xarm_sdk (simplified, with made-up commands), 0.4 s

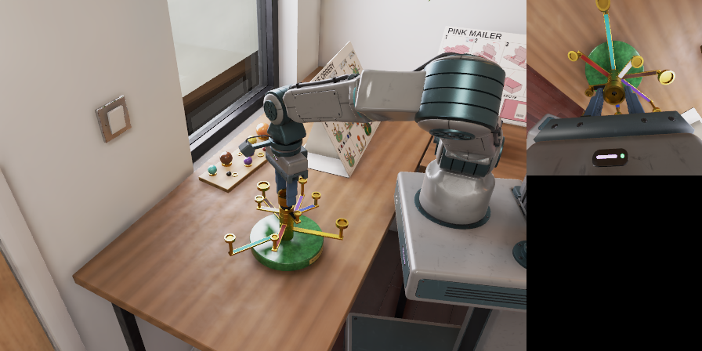R 437 70 156, 0 0 -100, 57 -82 0, 38. Base. Camera 338 831 758, 16 -80 -58, -98 -17 -3
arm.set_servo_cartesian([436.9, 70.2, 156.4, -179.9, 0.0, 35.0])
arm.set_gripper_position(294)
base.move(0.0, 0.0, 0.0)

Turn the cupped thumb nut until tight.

arm.set_servo_cartesian([435.9, 69.4, 156.3, -179.9, 0.0, 34.8])
arm.set_gripper_position(410)
base.move(0.1, 0.0, 0.0)
